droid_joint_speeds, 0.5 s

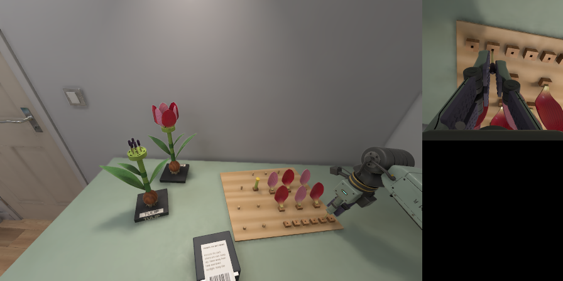R joints 84 94 -82 92 -82 90 -21, 686 -311 94, 12 9 -99, -50 86 2, 7. Torso joints 619. Base. Head 14 31. Camera 243 22 591, 83 21 -52, 24 -97 0

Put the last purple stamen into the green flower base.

[-0.10, 0.13, 0.13, 0.13, 0.14, 0.08, 0.21, 0.96, 0.000, 0.000, 0.000, 0.000, 0.00, 0.00]
